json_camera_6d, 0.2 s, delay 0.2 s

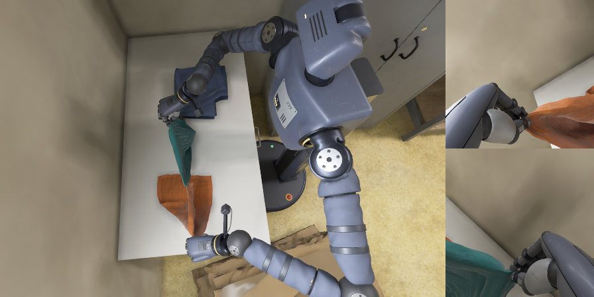R -223 -110 1034, -19 44 88, -93 22 -31, 0, tips 14 38 124, 22 50 126, 3 48 125, -13 47 122, -28 49 109. L -97 327 877, -22 31 92, 96 -8 26, 0, tips 23 -44 123, 23 -56 127, 6 -42 121, -12 -47 122, -28 -49 109. Base. Camera 2025, -2 -33 -94
{"right": {"position": [-0.223, -0.110, 1.034], "rotation": [0.327, 0.871, -0.366, -0.926, 0.217, -0.310], "gripper": 0.000, "thumb": [0.014, 0.038, 0.124], "index": [0.022, 0.050, 0.126], "middle": [0.003, 0.048, 0.125], "ring": [-0.013, 0.047, 0.122], "little": [-0.028, 0.049, 0.109]}, "left": {"position": [-0.097, 0.327, 0.877], "rotation": [-0.154, -0.947, 0.282, 0.963, -0.080, 0.258], "gripper": 0.000, "thumb": [0.023, -0.044, 0.123], "index": [0.023, -0.056, 0.127], "middle": [0.006, -0.042, 0.121], "ring": [-0.012, -0.047, 0.122], "little": [-0.028, -0.049, 0.109]}, "base": [0.000, 0.000, 0.000]}

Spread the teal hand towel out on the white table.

{"right": {"position": [-0.224, -0.122, 0.999], "rotation": [0.326, 0.871, -0.366, -0.926, 0.216, -0.310], "gripper": 0.000, "thumb": [0.021, 0.080, 0.099], "index": [0.018, 0.024, 0.112], "middle": [0.005, 0.036, 0.118], "ring": [-0.013, 0.048, 0.122], "little": [-0.028, 0.049, 0.109]}, "left": {"position": [-0.098, 0.315, 0.842], "rotation": [-0.154, -0.947, 0.282, 0.963, -0.080, 0.258], "gripper": 0.000, "thumb": [0.022, -0.080, 0.100], "index": [0.018, -0.024, 0.112], "middle": [0.005, -0.039, 0.119], "ring": [-0.012, -0.047, 0.122], "little": [-0.028, -0.050, 0.109]}, "base": [0.000, 0.000, 0.000]}
